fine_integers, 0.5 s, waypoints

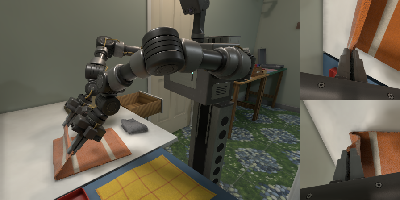R 698 -128 868, 67 3 -74, -74 -2 -67, 4. L 691 107 869, 67 1 -74, -74 -3 -67, 4. Base. Camera 686 685 1235, -45 -83 -33, -88 47 0
69767,-12786,86756,-18159,17572,-6675,406,69105,10723,86948,-18187,17657,-6900,384,0,0,0

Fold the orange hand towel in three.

65545,-13244,80893,-18414,17890,-6528,1405,64843,10756,80969,-18392,17846,-6428,1384,1,0,-1
